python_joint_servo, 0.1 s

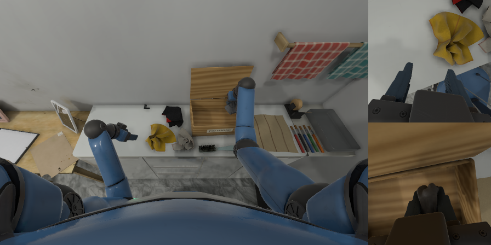R joints 9 32 75 4 -90 -11, 679 -295 143, 31 1 -95, 5 -100 0, 27. L joints 23 -3 126 21 -107 -44, 442 288 164, 37 -21 -91, -50 -86 0, 60. Torso joints 717. Base. Head 0 58. Camera 99 0 832, 53 0 -85, 0 -100 0
right.servo_j([0.155, 0.557, 1.317, 0.061, -1.568, -0.199])
right.gripper.move(0.027)
left.servo_j([0.407, -0.047, 2.206, 0.367, -1.868, -0.772])
left.gripper.move(0.060)
torso.move(0.717)
base.move(0.000, 0.000, 0.000)
head.move(0.002, 1.011)

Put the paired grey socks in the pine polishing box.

right.servo_j([0.156, 0.557, 1.242, 0.062, -1.490, -0.204])
